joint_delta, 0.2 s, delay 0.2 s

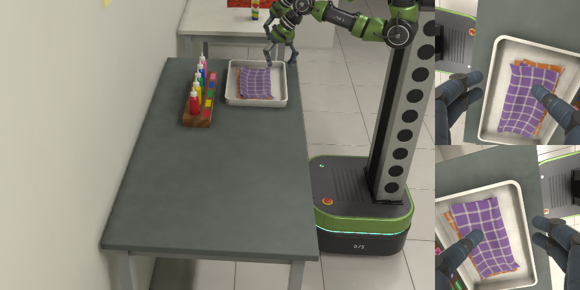R joints -23 -15 117 -21 -67 -147, 411 -123 172, 0 0 -100, -99 15 0, 59, tips 0 -39 146, 12 38 147, -12 38 147. L joints -23 -15 117 -21 -67 -147, 412 121 172, 0 0 -100, 99 13 0, 60, tips 0 39 145, 12 -38 147, -12 -38 147. Torso joints 752. Base. Camera 530 1908 1022, 6 -82 -57, -100 -7 0

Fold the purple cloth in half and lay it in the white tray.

done
